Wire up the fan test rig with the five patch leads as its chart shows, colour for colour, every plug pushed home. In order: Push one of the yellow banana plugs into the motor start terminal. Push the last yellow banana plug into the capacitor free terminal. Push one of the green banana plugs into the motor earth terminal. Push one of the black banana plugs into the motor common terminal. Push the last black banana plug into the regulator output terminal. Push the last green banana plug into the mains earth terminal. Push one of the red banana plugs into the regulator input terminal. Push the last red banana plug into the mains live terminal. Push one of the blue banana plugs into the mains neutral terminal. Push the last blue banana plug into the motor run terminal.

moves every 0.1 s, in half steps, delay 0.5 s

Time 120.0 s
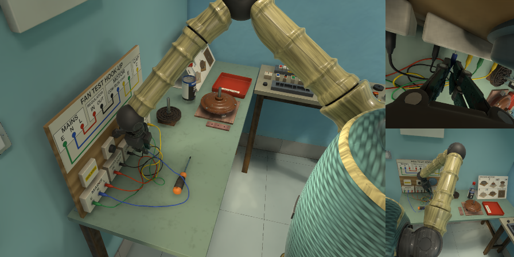C540 R456687447503592538528463588009e536554460

hold
hold
R478502507
hold
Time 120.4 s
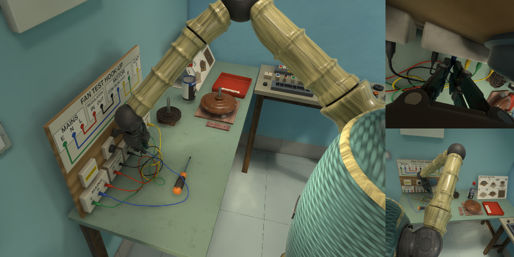C540 R455687447503593538528463588009e535555460

hold
R484502505
R490500503501498504500
R496500501500498503500
R500500500
R502500499500498500500e504502505
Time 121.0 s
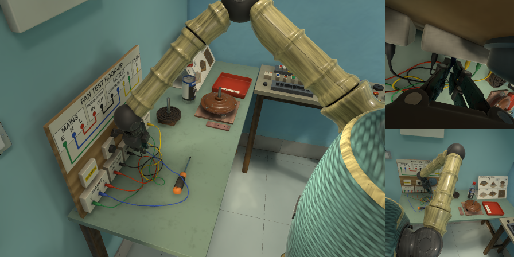C540 R454687447504592538528462588009e535555459

Re501504504
hold
hold
R500500497500500500511
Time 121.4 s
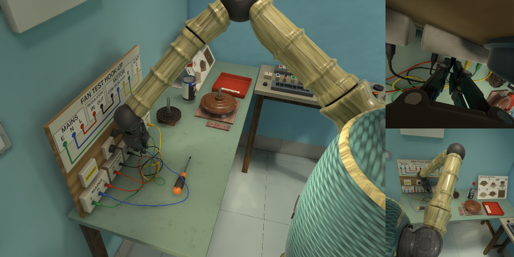C540 R454687447504592538528462588009e535554459

hold
hold
hold
R502498499
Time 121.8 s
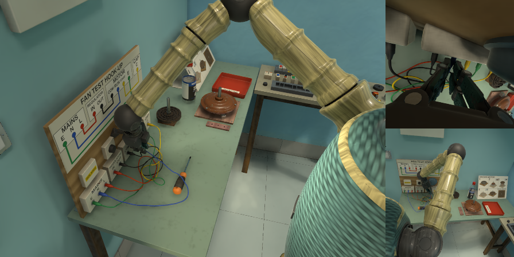C540 R454687447503592538528462588009e535555460

R503488495
R507474487
R518458481500500503500
R531450481497500505500e541460511
R550446486492498509500e568456531
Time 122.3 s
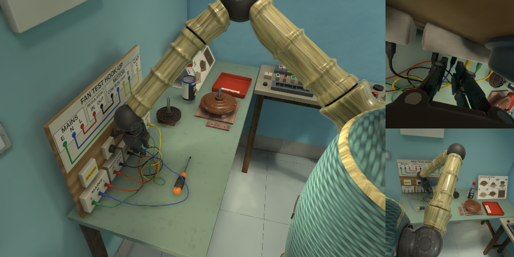C540 R455687447504592538528462588020e535555460

R569448494489498511500e588452543
R580448495488498514500e604452548
R585446494487498516540e614456550
R586446496487496516540e621464550
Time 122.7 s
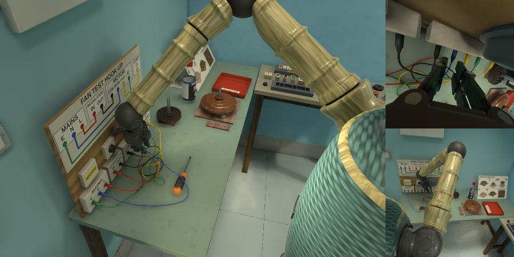C540 R457682445503592538528463588020e538550459

R584446497487496516540e628472549
R584446497486498514540e632482548
R583446498486498514540e636490546
R574452497489498511536e623498540
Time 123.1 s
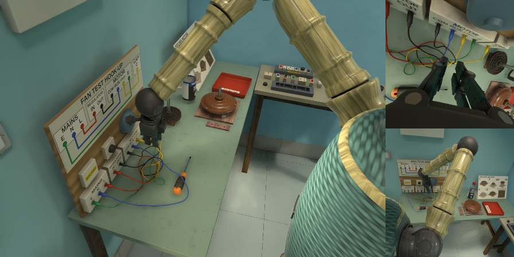C540 R470671443494595532530471591020e556540467

R562460497490498510500e607506533
R544472498493500508500e579508522
R530482499495500504500
R513492500
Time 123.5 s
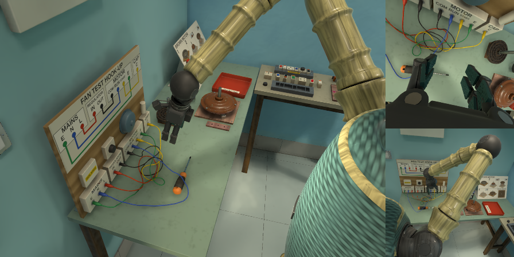C540 R489659441481596522530485594077e584533477

R503498500500500500500
hold
hold
hold
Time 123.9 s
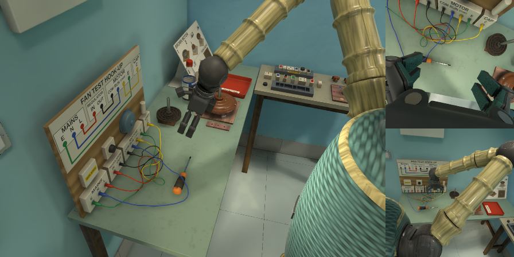C540 R503650441472595514529494595112e607533485

hold
hold
hold
hold
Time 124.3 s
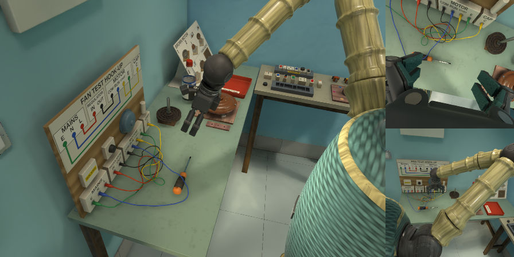C540 R505649441471595514529495595112e611534485

hold
hold
hold
hold
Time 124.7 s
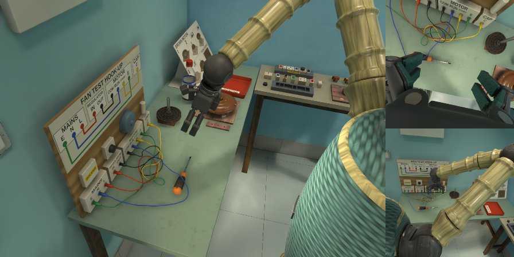C540 R505649441471595514529495595112e611534485

hold
hold
hold
hold
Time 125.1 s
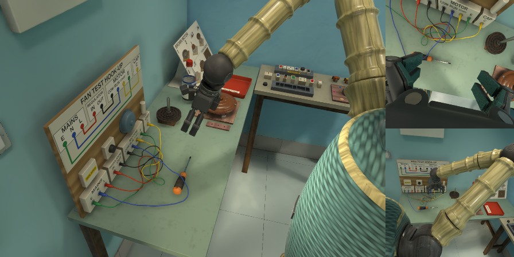C540 R505649441471595514529495595112e611534485

done
